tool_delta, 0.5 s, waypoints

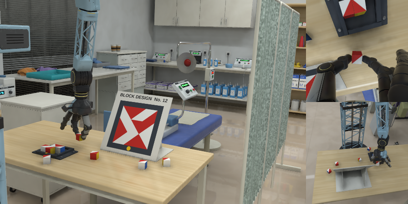R -335 493 1601, -3 100 4, -71 -5 70, 26, tips 0 -26 176, 30 114 165, 0 23 178, -30 113 167. Camera 559, 1 20 98, 100 -3 0

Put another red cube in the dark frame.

R577485476500502472485t500504499i500495503m500494498r500499500
